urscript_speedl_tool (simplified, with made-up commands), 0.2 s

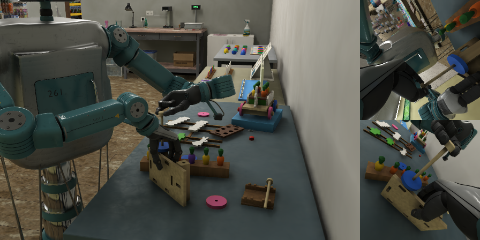R -44 455 950, 2 100 -2, 82 -1 58, 19, tips 15 29 125, 24 63 125, 7 63 125. L -52 319 1019, -55 20 -81, 83 -1 -56, 6, tips 15 -32 124, 16 -60 126, 6 -45 63. Base. Camera 1403, 0 32 95, 100 0 0

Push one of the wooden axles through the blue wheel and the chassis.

right: speedl(in_tool([0.000, 0.000, 0.000, 0.00, 0.00, 0.00]), a=5)
right: rq_move(205)
right: set_thumb([0.000, 0.000, 0.000])
right: set_index([0.000, 0.000, 0.000])
right: set_middle([0.000, 0.000, 0.000])
left: speedl(in_tool([0.081, 0.000, 0.017, 0.00, 0.00, 0.00]), a=5)
left: rq_move(255)
left: set_thumb([0.000, 0.000, 0.000])
left: set_index([0.000, 0.000, 0.000])
left: set_middle([0.000, 0.000, 0.000])
set_base([0.000, 0.000, 0.00])
